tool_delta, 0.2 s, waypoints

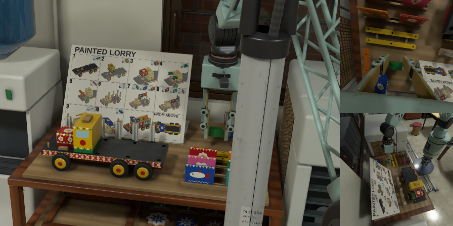R 178 679 1437, 0 100 6, -99 0 14, 51. Camera 756, 2 40 92, 100 -4 0

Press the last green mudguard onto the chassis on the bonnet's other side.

R526541481500501500492
